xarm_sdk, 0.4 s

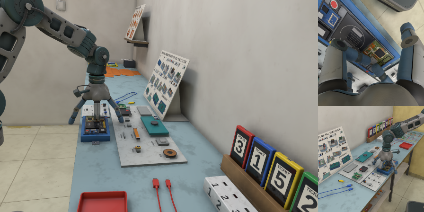R 508 -34 22, 2 -1 -100, 36 93 0, 9, tips 0 -14 128, 98 0 156, 0 15 128, -98 0 156. Camera 178 -834 389, 60 74 -31, 80 -59 11
arm.set_servo_cartesian([507.6, -34.2, 22.5, -179.9, 1.4, 158.9])
arm.set_gripper_position(49)
arm.move_thumb(0.0, -13.7, 127.7)
arm.move_index(98.1, 0.0, 155.7)
arm.move_middle(0.0, 14.6, 127.9)
arm.move_ring(-97.7, 0.0, 155.6)

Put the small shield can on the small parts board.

arm.set_servo_cartesian([507.6, -34.0, 35.8, -179.8, 1.4, 158.9])
arm.set_gripper_position(0)
arm.move_thumb(0.0, -9.8, 124.5)
arm.move_index(98.0, 0.0, 155.8)
arm.move_middle(0.0, 9.1, 123.4)
arm.move_ring(-97.7, 0.0, 155.7)
